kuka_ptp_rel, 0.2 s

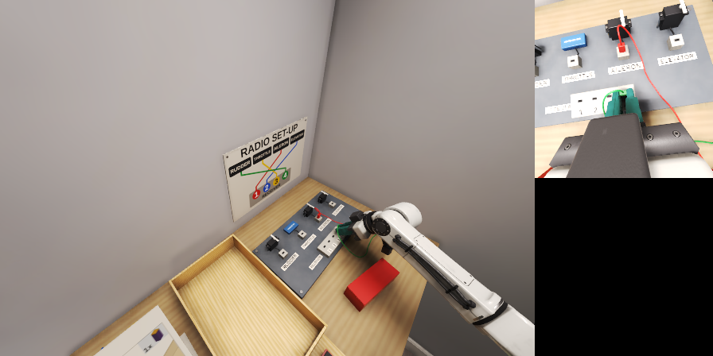R joints 128 41 -103 109 52 -60 -20, 643 -386 51, 61 1 -79, 2 -100 1, 12. Torso joints 520. Base. Head -45 38. Camera 504 134 654, 56 -55 -61, -70 -71 0

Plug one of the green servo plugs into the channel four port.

PTP_REL {A1 -0.05, A2 -0.09, A3 -0.02, A4 -0.43, A5 0.07, A6 0.26, A7 -0.33}
GRIP(0.0)
